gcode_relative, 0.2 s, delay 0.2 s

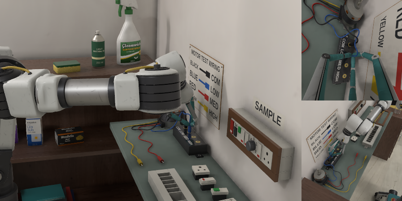R 662 5 71, 42 34 -84, 88 -40 27, 3, tips 0 -6 197, 6 6 198, -4 8 198. Camera -2 -1329 673, 34 88 -33, 93 -35 2

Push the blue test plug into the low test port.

G91 G1 X1.2 Y1.3 Z4.2 A0.0 B0.0 C0.0 S22.4
